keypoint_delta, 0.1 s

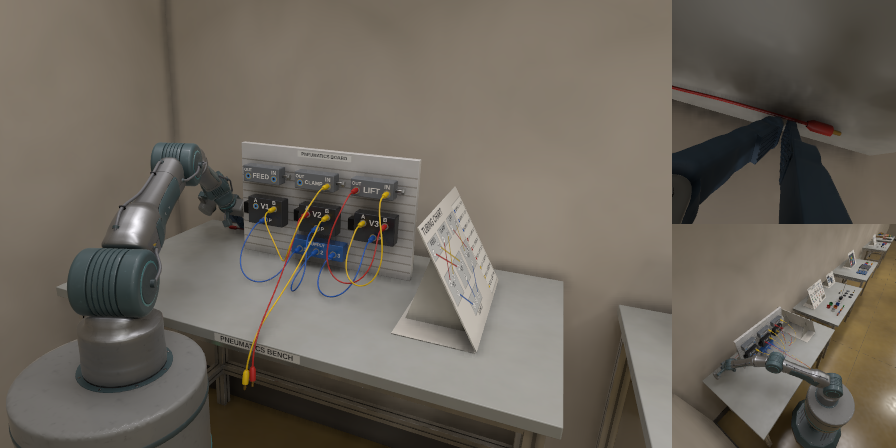R -318 572 1717, 24 73 64, -93 0 36, 4. Base. Camera 593, 1 31 95, 100 -3 0

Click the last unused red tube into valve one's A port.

R491500470503501498495501501 B500500500
